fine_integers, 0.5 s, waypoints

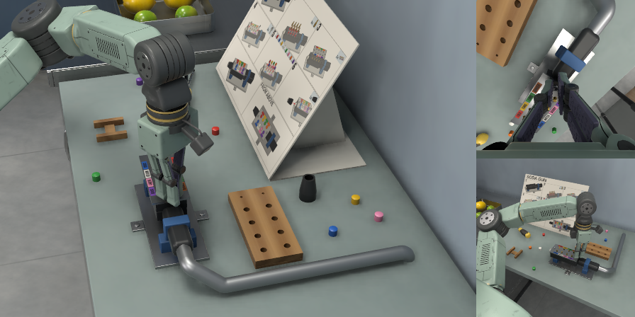R 660 -93 89, 0 0 -100, -82 -58 0, 8. Camera 521 -1103 905, 19 78 -60, 97 -24 0
65955,-9349,8887,-27846,14451,35,781

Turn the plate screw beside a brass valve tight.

65983,-9354,8935,-28395,13347,13,2269
